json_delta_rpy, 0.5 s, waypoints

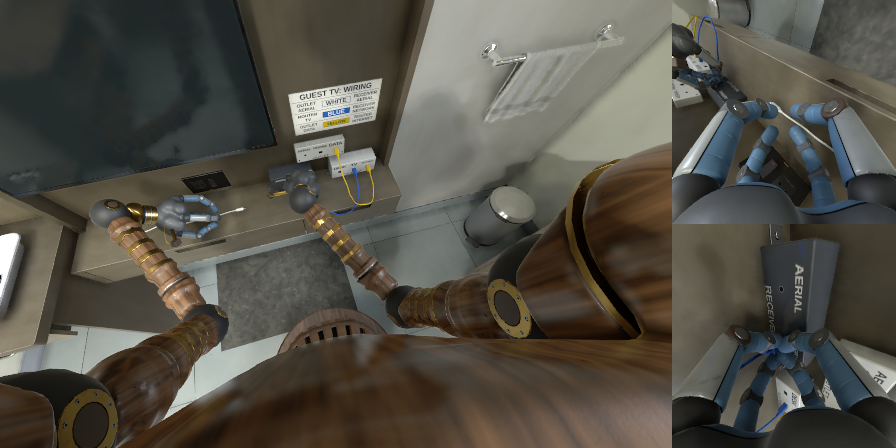R 717 -41 51, 75 -7 -66, 42 -72 55, 2, tips 0 -17 175, 6 -4 169, -4 4 169, -19 4 177. L 629 304 69, 18 -68 -71, -81 30 -50, 32, tips 0 26 179, 25 0 178, 0 -26 179, -26 0 179. Base. Camera 93 -15 870, 44 -12 -89, -26 -97 0

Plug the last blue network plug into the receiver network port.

{"right": {"position": {"x": 2.5, "y": -0.5, "z": -0.8}, "rotation": {"roll": 0.2, "pitch": -0.1, "yaw": -0.1}, "grip": 0.00, "thumb": {"thumb_x": 0.0, "thumb_y": 13.6, "thumb_z": -8.0}, "index": {"index_x": -13.0, "index_y": 2.0, "index_z": -9.0}, "middle": {"middle_x": 2.1, "middle_y": -12.4, "middle_z": -8.6}, "ring": {"ring_x": 22.2, "ring_y": -1.9, "ring_z": -14.1}}, "left": {"position": {"x": 1.0, "y": 0.0, "z": -0.7}, "thumb": {"thumb_x": 0.0, "thumb_y": 0.2, "thumb_z": 0.0}, "index": {"index_x": 0.9, "index_y": 0.0, "index_z": 0.4}, "middle": {"middle_x": 0.0, "middle_y": -0.3, "middle_z": -0.3}, "ring": {"ring_x": 0.4, "ring_y": 0.1, "ring_z": -0.2}}, "base": {"forward": 0.2, "left": 0.0, "turn_left": 0.0}}
